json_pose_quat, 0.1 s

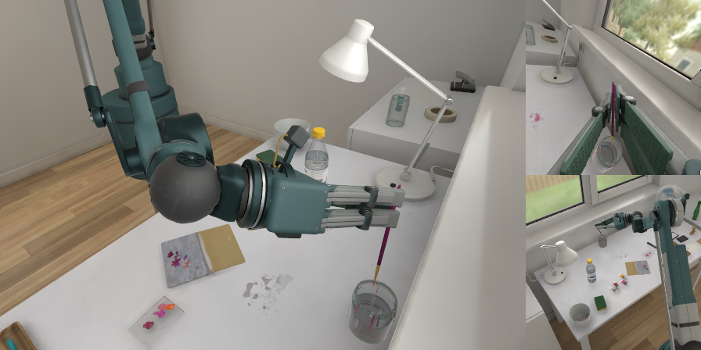R 587 -924 240, 95 9 -31, 19 -92 33, 5. Camera 361 -1244 542, 9 82 -56, 99 -14 -4
{"arm": {"position": [0.587, -0.924, 0.240], "rotation": [0.077, 0.790, 0.180, 0.580], "gripper": 0.005}}

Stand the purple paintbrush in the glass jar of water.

{"arm": {"position": [0.595, -0.925, 0.238], "rotation": [0.080, 0.790, 0.179, 0.581], "gripper": 0.000}}
